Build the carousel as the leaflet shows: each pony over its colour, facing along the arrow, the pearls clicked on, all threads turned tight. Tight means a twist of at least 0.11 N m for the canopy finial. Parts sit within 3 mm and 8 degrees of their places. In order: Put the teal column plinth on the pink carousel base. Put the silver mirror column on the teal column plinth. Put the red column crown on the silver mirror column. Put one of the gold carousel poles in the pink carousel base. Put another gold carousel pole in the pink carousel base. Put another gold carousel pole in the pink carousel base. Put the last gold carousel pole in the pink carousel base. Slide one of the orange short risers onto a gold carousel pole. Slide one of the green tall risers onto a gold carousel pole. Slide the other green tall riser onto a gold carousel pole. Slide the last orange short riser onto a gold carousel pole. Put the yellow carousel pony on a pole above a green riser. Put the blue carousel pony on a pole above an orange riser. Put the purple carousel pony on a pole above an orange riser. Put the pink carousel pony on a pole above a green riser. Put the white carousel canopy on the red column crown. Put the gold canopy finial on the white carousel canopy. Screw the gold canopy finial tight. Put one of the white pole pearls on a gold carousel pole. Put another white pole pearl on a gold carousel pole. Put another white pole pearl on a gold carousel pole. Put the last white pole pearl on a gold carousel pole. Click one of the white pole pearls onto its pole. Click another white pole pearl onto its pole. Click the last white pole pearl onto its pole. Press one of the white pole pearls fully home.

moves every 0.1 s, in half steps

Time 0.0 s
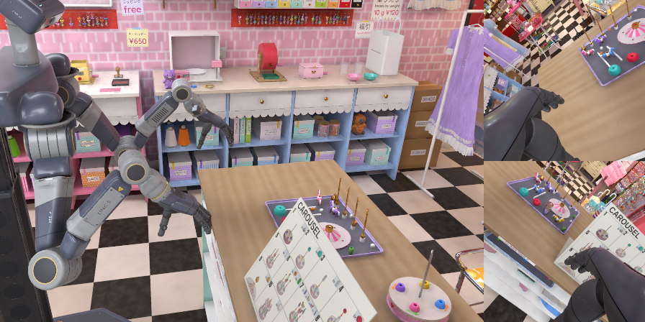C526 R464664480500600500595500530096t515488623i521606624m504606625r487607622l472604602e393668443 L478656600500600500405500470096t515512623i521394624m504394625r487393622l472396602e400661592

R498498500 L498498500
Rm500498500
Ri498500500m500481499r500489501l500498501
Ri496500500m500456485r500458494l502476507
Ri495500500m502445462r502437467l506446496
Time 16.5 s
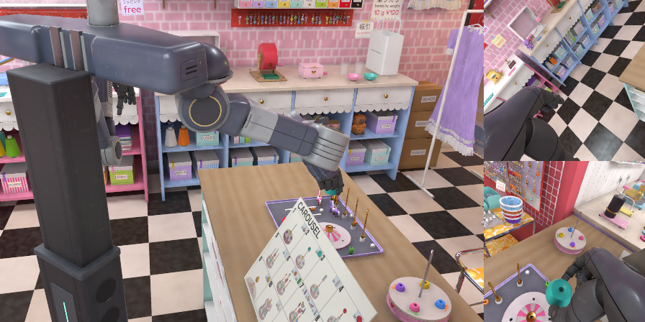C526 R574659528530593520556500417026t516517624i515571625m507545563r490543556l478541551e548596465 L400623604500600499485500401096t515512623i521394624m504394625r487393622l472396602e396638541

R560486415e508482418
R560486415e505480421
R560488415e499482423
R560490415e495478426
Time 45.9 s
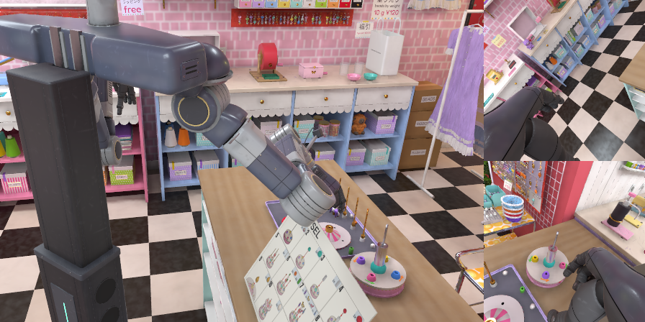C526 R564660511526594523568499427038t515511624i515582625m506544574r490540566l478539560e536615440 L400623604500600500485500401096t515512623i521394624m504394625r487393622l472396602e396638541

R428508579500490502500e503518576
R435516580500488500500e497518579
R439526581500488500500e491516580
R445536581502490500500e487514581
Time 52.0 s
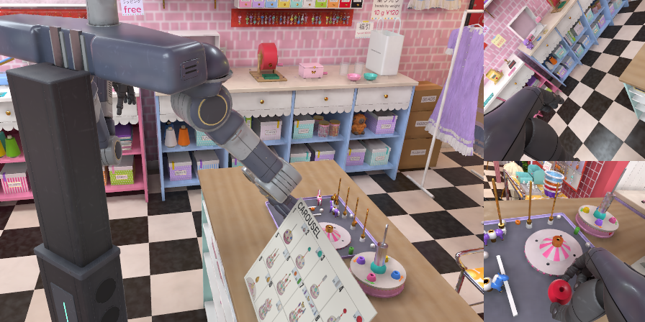C526 R549700546521594527578500438020t515521624i515569625m507544568r490540561l479539555e525625477 L399623604500600499485500401096t515512623i521394624m504394625r487393622l472396602e396638541

R540446444500508500500m500500497r500501497l500500498
R545446435500510500500e527492436
R549446430500512500500i503481495m500500497r500501498l500501498e525488436
R550446428500512500500e521486436
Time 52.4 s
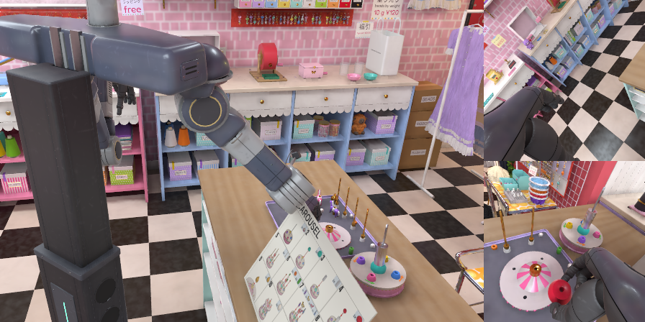C526 R559688532523594525573500432020t515521624i515569625m507544565r490541558l479540553e531623463 L399623604500600499485500401096t515512623i521394624m504394625r487393622l472396602e396638541

R550448428500512500500e515484437
R552450428500512500500m500501499r499501499l500501499e514484439
R552452426500512500500e510482442
R552454426500512500500e508480444
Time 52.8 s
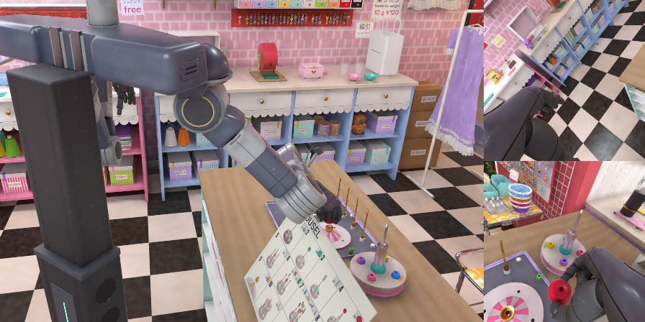C526 R571677516525594523567501426021t515521624i516569625m507545563r490542557l478541552e534620448 L400623604500600499485500401096t515512623i521394624m504394625r487393622l472396602e396638541

R552454426498512500500r500502499l500501499e507480449
R552454426498512498500e505478451
R552456426500512498500e503476451
R552458426500512500500e501476453 L498500498
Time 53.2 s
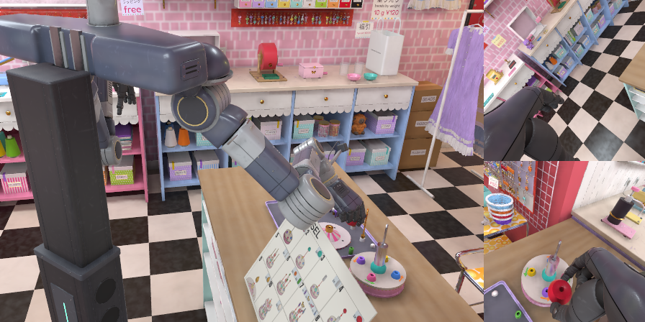C526 R584667500528594521560500420021t515521624i516569625m507545563r490543556l478542551e535615436 L400623604500600500485500401096t515512623i521394624m504394625r487393622l472396602e396638541

R554458424500512500500e500476458
R554458424500514500500e501476462
R554460424500514500500e501476465
R552464426500512500500e499476468
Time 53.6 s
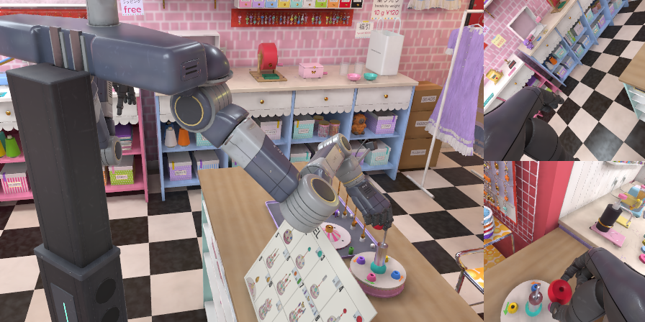C526 R596658483529594518551500414021t515521624i516569625m507545563r490543556l478542551e534609427 L400623603500600500485500401096t515512623i521394624m504394625r487393622l472396602e396638541

R550468428500510498500e500478472
R545472435500510498500e501480480
R538480444500510500500e502484486
R532490453500508500500
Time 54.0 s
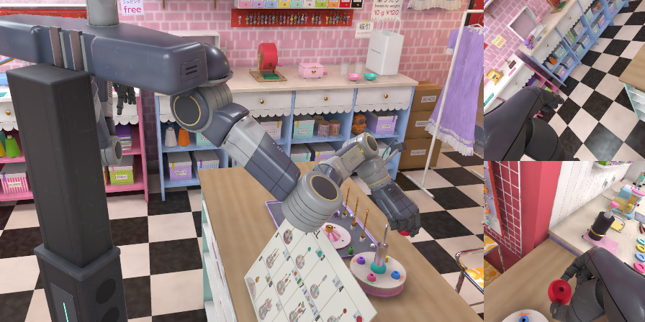C526 R607653469530594515545500410021t515522624i516569625m507545563r490543556l478542551e534605421 L400623603500600500485500401096t515512623i521394624m504394625r487393622l472396602e396638541

R523502464500506500500
R515506476
R505504489498502498500
hold
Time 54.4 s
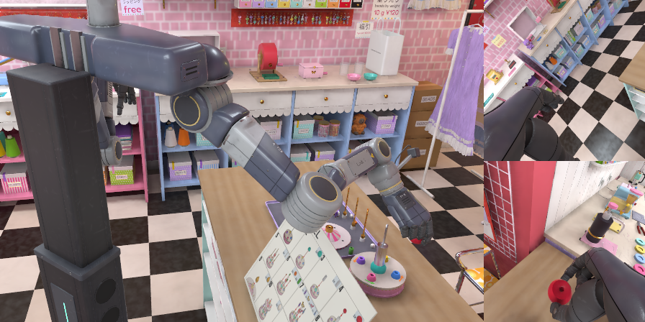C526 R611654463531594514542500409021t515522624i516569625m507545563r490543556l478542551e534605420 L400623604500600500485500401096t515512623i521394624m504394625r487393622l472396602e396638541

hold
hold
hold
R496496501502500500500
R494496501
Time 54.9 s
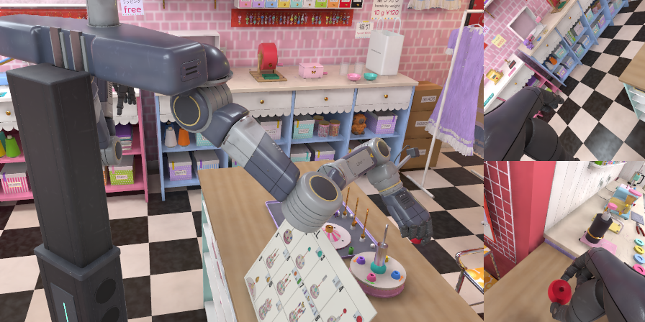C526 R611654463531594514542500409021t515521624i516569625m507545563r490543556l478542551e534605420 L400623604500600500485500401096t515512623i521394624m504394625r487393622l472396602e396638541

hold
hold
hold
B503503500
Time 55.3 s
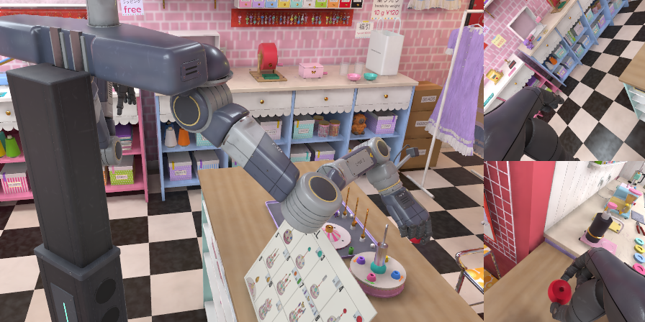C526 R611654464531594514542500409021t515522624i516569625m507545563r490543556l478542551e534605420 L400623604500600500485500401096t515512623i521394624m504394625r487393622l472396602e396638541

B511512499
R496498503 B521523498
B530532498
Rt503520495 B534537498
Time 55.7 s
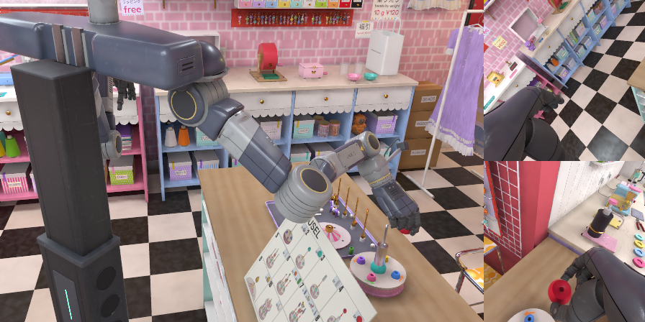C526 R607654476531594515541500409021t515522624i516569625m507545563r490543556l478542551e530605431 L396623617500600500484500401096t515512623i521394624m504394625r487393622l472396602e393638553

R495496511498500500500 B533536498
R500500500 B526528498
B516517499
hold
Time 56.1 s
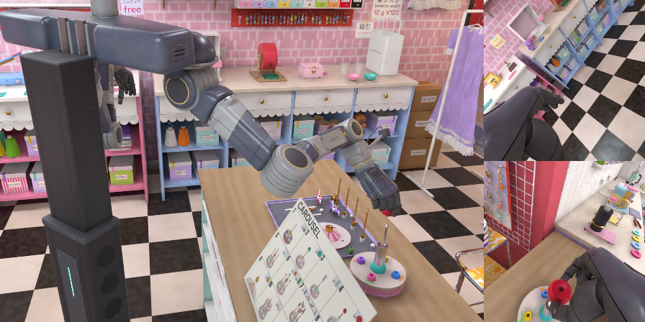C526 R602653493531594513541499409021t516522624i516569625m507545563r490543556l478542551e525605448 L392624635501600499484499401096t515512623i521394624m504394625r487393622l472396602e389638570

hold
hold
hold
hold
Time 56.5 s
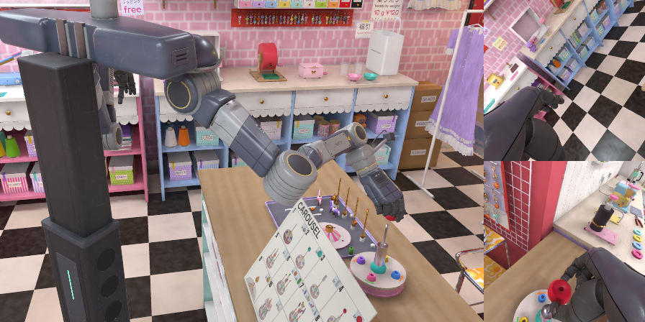C526 R603654489531594514541500409021t516522624i516569625m507545563r490543556l478542551e526605447 L394623631500600500484500401096t515512623i521394624m504394625r487393622l472396602e389638570

hold
hold
hold
hold
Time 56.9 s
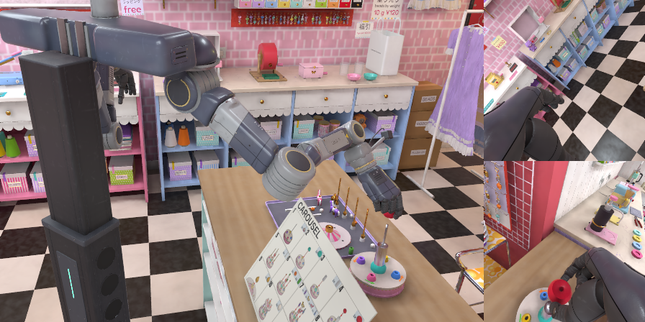C526 R603654490531594514541500409021t516522624i516569625m507545563r490543556l478542551e526605448 L393623632500600499484500401096t515512623i521394624m504394625r487393622l472396602e389638570

hold
R497508496
R495516497
R493518495
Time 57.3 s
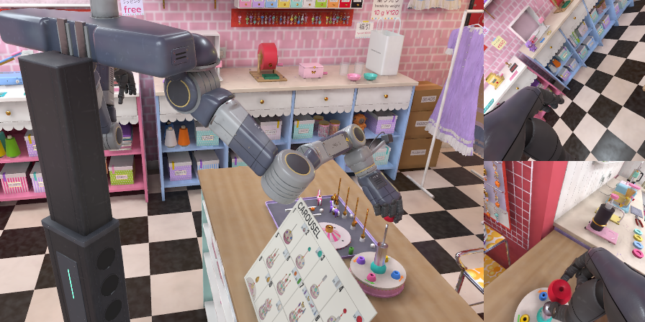C526 R603656489531594514541500409021t516522624i516569625m507545563r490543556l478542551e525606447 L393623632500600500484500401096t515512623i521394624m504394625r487393622l472396602e389638570

R495516495
hold
hold
R496498499
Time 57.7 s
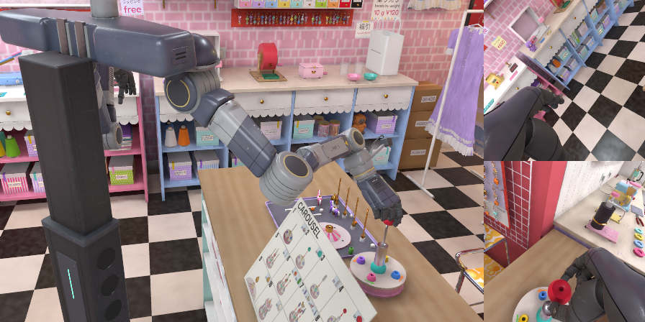C526 R603658489531594514541500409021t516522624i516569625m507545563r490543556l478542551e524607447 L393623632500600500484500401096t515512623i521394624m504394625r487393622l472396602e389638570

hold
hold
R496500503
R497504505
R499506504498500502500
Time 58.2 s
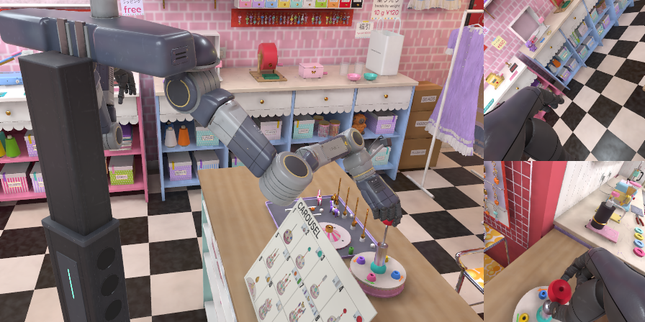C526 R602659489531594514541500409021t516522624i516569625m507545563r490543556l478542551e524607448 L393623632500600500484500401096t515512623i521394624m504394625r487393622l472396602e389638570

R498504500
R498502498
R496504499
R496506499
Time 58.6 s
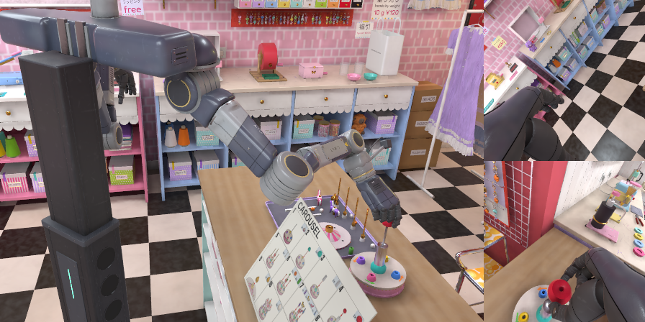C526 R602660489530595513541500409021t516522624i516569625m507545563r490543556l478542551e524608448 L393623632500600500484500401096t515512623i521394624m504394625r487393622l472396602e389638570

R498508498
R498510500
R498512500
R498516498
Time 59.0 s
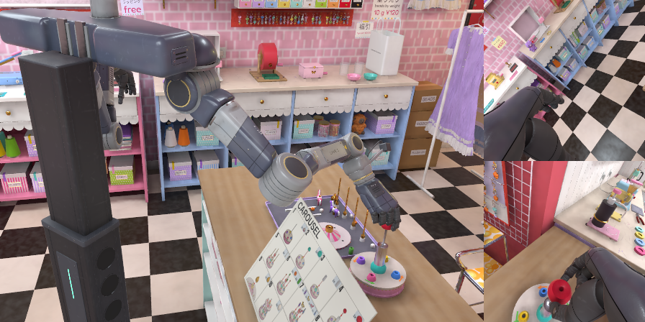C526 R602663489530595513541500409021t516522624i516569625m507545563r490543556l478542551e524609449 L393623632500600500484500401096t515512623i521394624m504394625r487393622l472396602e389638570

R498522498e499504504
R496534499e499508506
R496542501e495514509
R498540500e495514511
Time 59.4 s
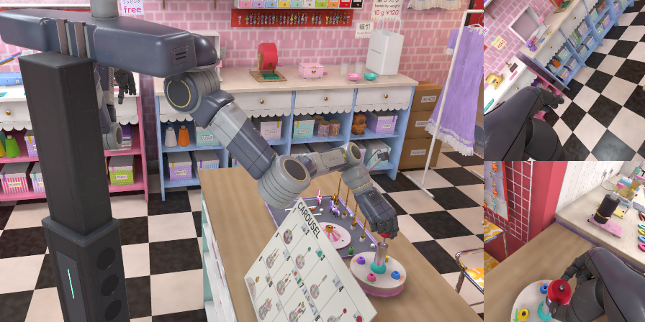C526 R602670490530595513541500409021t516522624i516569625m507545563r490543556l478542551e523611450 L393623632500600500484500401096t515512623i521394624m504394625r487393622l472396602e389638570

R498532498e497510508
R498526498e497508507
R498520498e499506506
R498512500
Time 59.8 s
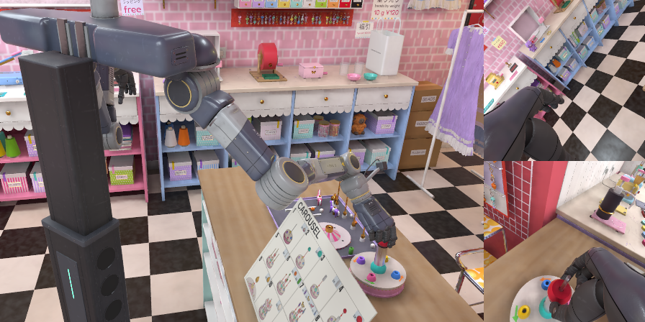C526 R603677489530594513541500409021t516522624i516569625m507545563r490543556l478542551e523613452 L393623632500600500484500401096t515512623i521394624m504394625r487393622l472396602e389638570

R496506501t500520495
R496502499
R498500498
hold
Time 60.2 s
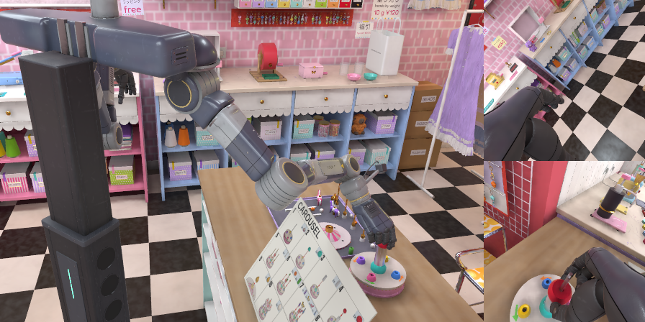C526 R603678489530594513541500409020t515522624i516569625m507545563r490543556l478542551e523613452 L393623632500600500484500401096t515512623i521394624m504394625r487393622l472396602e389638570

hold
Rt501510498i501490498
Rt501500500i500499500
Rt500498500i500501500
Rt500498500i500503500
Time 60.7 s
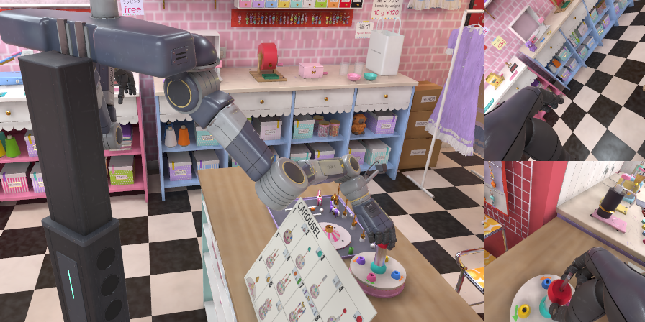C526 R603678489530594513541500409024t516519624i516571626m507545563r490543556l478542551e523613452 L393623632500600500484500401096t515512623i521394624m504394625r487393622l472396602e389638570

Rt500497500i500504500
Rt500493500i500509500m500499503r500499502l500499501
Rm500499507r500498505l501497503
Rt500496500m500498507r500499504l501498506
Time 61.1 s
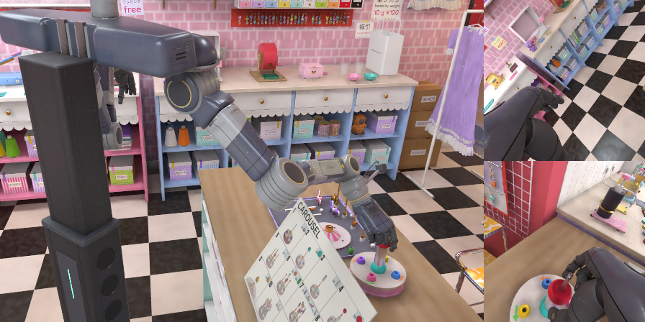C526 R603678489530595513541500409033t515513624i516579626m507544568r490542559l478540553e523613453 L393623632500600500484500401096t515512623i521394624m504394625r487393622l472396602e389638570

Rm500500506r500498506l501498505
Ri499501500m500500504r500499505l500500502
R492492499m500500503r500499504l500500502
R480482503
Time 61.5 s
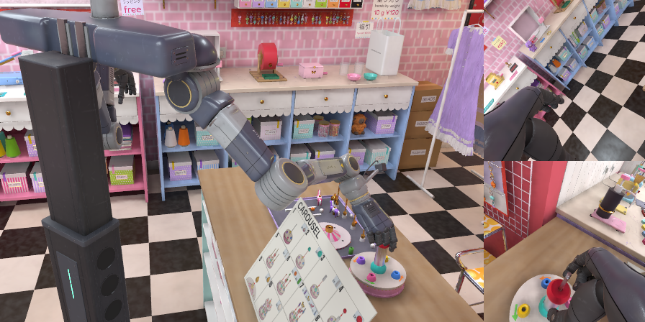C526 R602677490530595513541500409034t515512624i515580626m507543573r490540565l478539557e522613452 L393623632500600500484500401096t515512623i521394624m504394625r487393622l472396602e389638570

R469472508r500500502
R462464516502496498500m500500501l501500502
R456466533502492498500e495498491
R455476555500490500500e505498505
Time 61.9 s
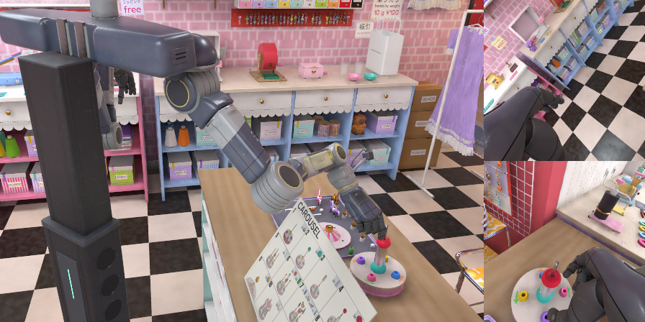C526 R593670495530594515544500410034t515512624i515580626m507543574r490540566l479539559e520613449 L393623632500600500484500401096t515512623i521394624m504394625r487393622l472396602e389638570

R462492574500486500500e514504524
R474512587500482500500e518510540
R490526588500482500500e522510551
R502538585500482500500e522508557
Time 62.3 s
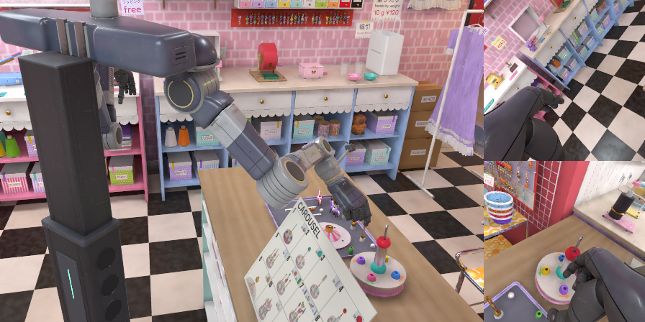C526 R589674514528594518556500417034t515512624i515580626m507543574r490540566l479539559e524615457 L393623632500600499484500401096t515512623i521394624m504394625r487393622l472396602e389638570

R513548577502484500500e521508562
R522556570502484500500e520506566
R529558561500486500500e518504566
R533558548500490498500e514502567
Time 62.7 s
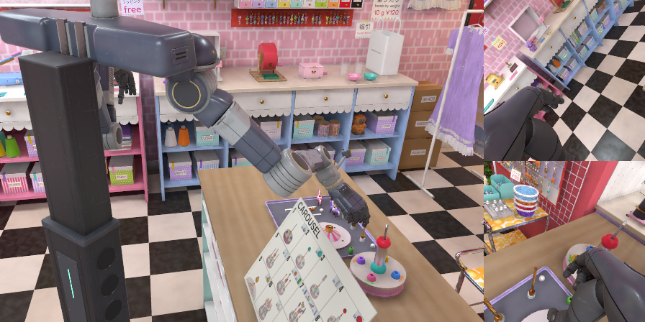C526 R594687530526594521565500424034t515512624i515580626m507543574r490540566l479539559e528616471 L393623632500600500484500401096t515512623i521394624m504394625r487393622l472396602e389638570

R537554533502492498500
R537548521502494500500
R534540511
R529532504
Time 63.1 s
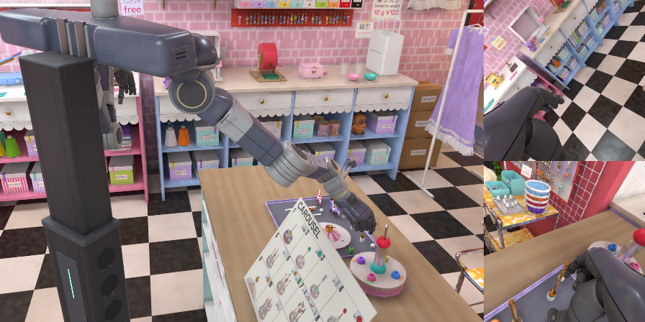C526 R602698535525594523567500426034t515512624i515580626m507543574r490540566l479539559e529617484 L393623632500600500484500401096t515512623i521394624m504394625r487393622l472396602e389638570

R520520499
hold
hold
R498498498
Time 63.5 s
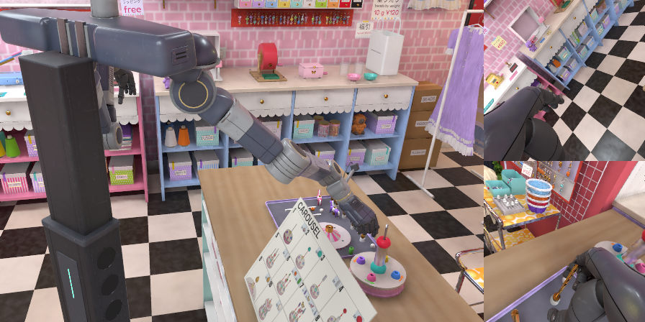C526 R604700534525594523567500426034t515512624i515580626m507543574r490540566l479539559e529617488 L393623632500600500484500401096t515512623i521394624m504394625r487393622l472396602e389638570

R498498498500498500500
hold
hold
R498500500t499509500i500492500
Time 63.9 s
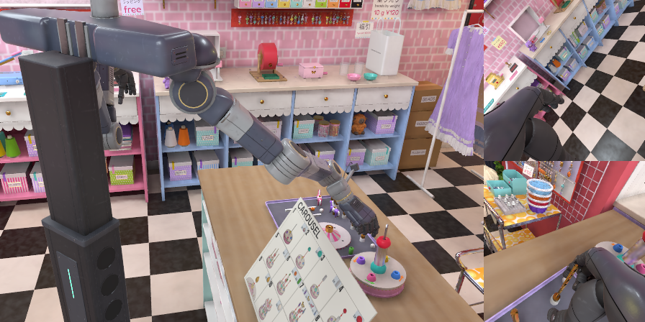C526 R604700534525594523568500426034t515513624i515580626m507543574r490540566l479539559e529617488 L393623632500600500484500401096t515512623i521394624m504394625r487393622l472396602e389638570

Rt499512500i500488500
R498500500t500512500i500488500
Rt500503500i500494500
R498500498t500502500i500497500
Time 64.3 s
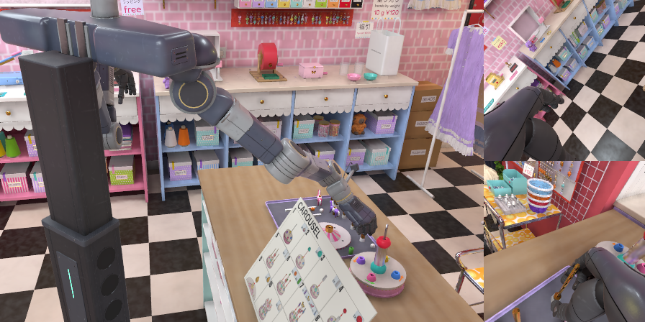C526 R604700535525594523568500426017t515524624i515568626m507543574r490540566l479539559e529617488 L393623632500600500484500401096t515512623i521394624m504394625r487393622l472396602e389638570

R498500498t500499500i500497500
R498500498t501507499i501491498m500500499r500500499l500500499
R498502498t500503500i500500499m499500500r500499500l500500501
R498510498i500502500
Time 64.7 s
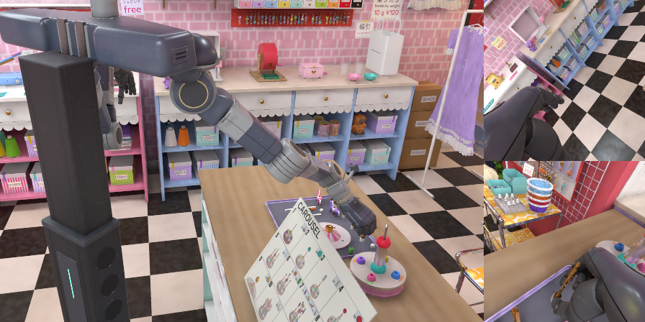C526 R604701535525594523568500426011t515528624i515564625m506543574r490540566l479539559e529617489 L393623632500600500484500401096t515512623i521394624m504394625r487393622l472396602e389638570

R496516499l500500501
R496518499
R498514500r500501500
R498510498
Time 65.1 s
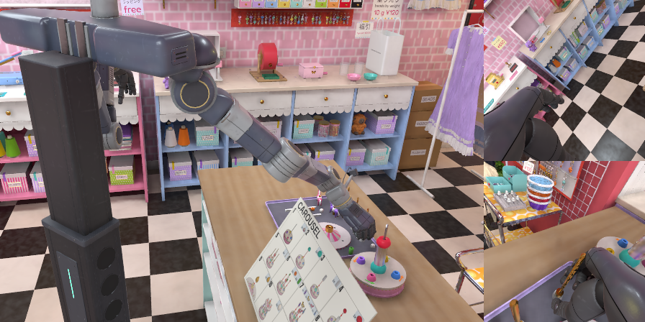C526 R604705535525594523568500426013t515527624i515566625m506543574r490540566l479539560e528618492 L393623632500600500484500401096t515512623i521394624m504394625r487393622l472396602e389638570

R498506498
hold
hold
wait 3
R500498500
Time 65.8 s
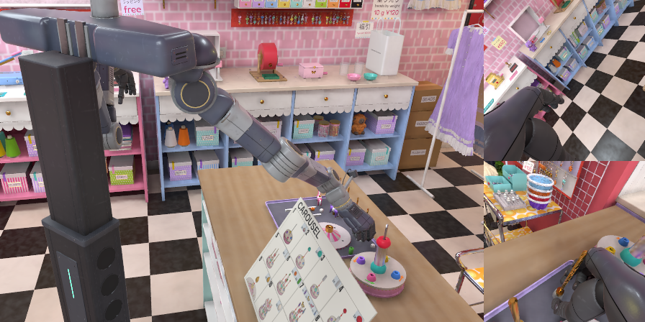C526 R604706535525594523568500426013t515527624i515566625m506543574r490540566l479539560e527618493 L393623632500600500484500401096t515512623i521394624m504394625r487393622l472396602e389638570

hold
hold
hold
Rt500505500i500496500
hold
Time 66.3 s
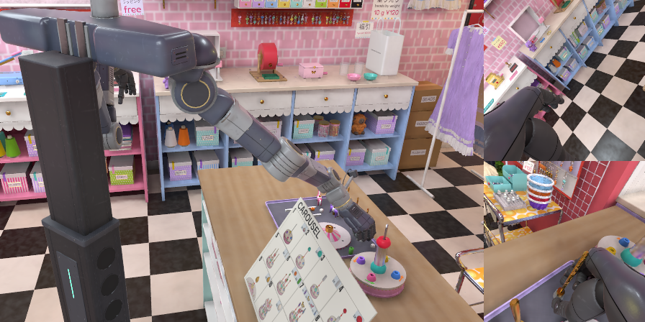C526 R604706535525594523568500426010t515529624i515564625m506543574r490540566l479539560e527618493 L393623632500600500484500401096t515512623i521394624m504394625r487393622l472396602e389638570

Rt500505500i500495500
Rt500504500i500495500
Rt500504500i500495500
Rt500504500i501495500
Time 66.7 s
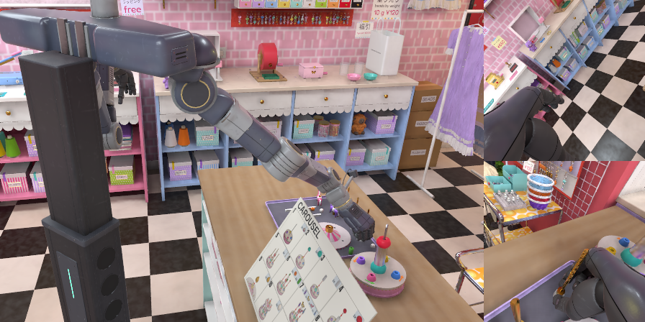C526 R604706535525594523568500426003t515533625i516559626m506543574r490540566l479539560e527618493 L393623632500600500484500401096t515512623i521394624m504394625r487393622l472396602e389638570

Rt500499500
Rt500504498i500496498r500500499l500500499
Rt501509497i501492497m501500497r500500497l500500497
Rt501514496i501490496l501500497
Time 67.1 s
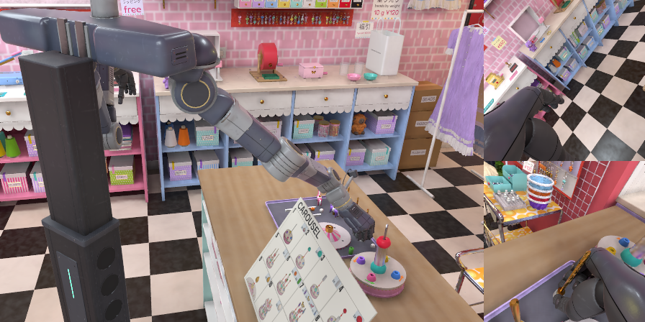C526 R605706535525594523568500426002t515534624i516557625m506543573r490540564l478539558e527618493 L393623632500600500484500401096t515512623i521394624m504394625r487393622l472396602e389638570

R498486498t501512497m500500497r500500497
R500468498m500500497r500500497l501501497
R512454496500498500500m500500497r500500497
R531448493500496500500m500500497r500500497l500500498e520474485
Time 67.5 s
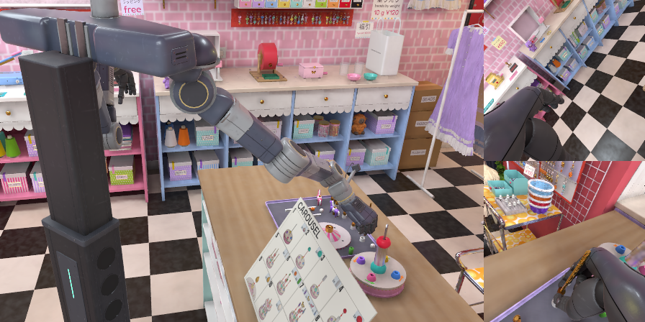C526 R607699535524594524569500427001t515535624i516557625m507544569r490540561l479540555e529617489 L393623632500600500484500401096t515512623i521394624m504394625r487393622l472396602e389638570

R548442481500490500500m500500497r500500497l500500498
R557436463500482500500
R554438442500474500500m500500497r500501497l500501498
R547444422502468500500e506478414
